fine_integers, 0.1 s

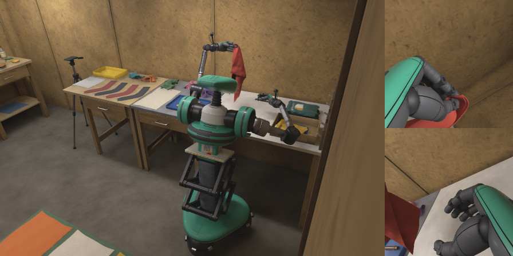R 608 -133 166, 0 98 -20, 100 0 0, 47, tips 15 16 125, 21 78 125, 4 78 126, -13 78 122, -27 80 110. L 636 70 543, 1 -100 -9, -100 -1 0, 0, tips 16 -38 125, 22 -49 125, 5 -48 125, -13 -47 121, -27 -49 109. Base. Camera -1386 -655 1164, 74 42 -53, 46 -88 -5
60798,-13293,16589,-13611,-13555,-11087,4680,1460,1583,12465,2088,7773,12515,411,7752,12579,-1277,7820,12190,-2711,7996,10961,63601,7041,54342,12841,-12725,11644,0,1574,-3763,12473,2190,-4944,12542,491,-4814,12504,-1286,-4718,12149,-2723,-4921,10916,0,0,0

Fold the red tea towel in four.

60733,-13201,16600,-13640,-13524,-11114,4671,1472,1551,12468,2085,7770,12596,411,7746,12583,-1280,7875,12187,-2705,7980,10962,63583,7037,54355,12912,-12675,11699,9,1956,-7005,10905,1862,-3085,11654,493,-4120,12111,-1287,-4717,12152,-2711,-4943,10914,-2,2,0
